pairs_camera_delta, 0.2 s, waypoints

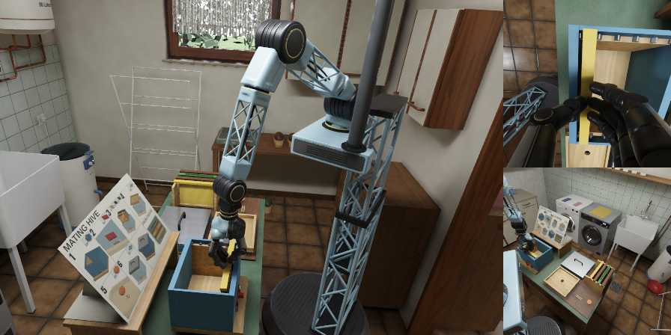R -83 317 1104, -5 91 41, -100 -7 3, 0, tips 0 -11 175, 30 12 177, 0 12 177, -30 11 178. Camera 1012, 6 -89 -45

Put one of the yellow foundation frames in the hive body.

position x=-1 y=+6 z=+4 rotation rx=+1.0 ry=+0.0 rz=+0.1 thumb thumb_x=+0 thumb_y=+18 thumb_z=-10 index index_x=+0 index_y=-8 index_z=-3 middle middle_x=+0 middle_y=-9 middle_z=-4 ring ring_x=+0 ring_y=-12 ring_z=-5
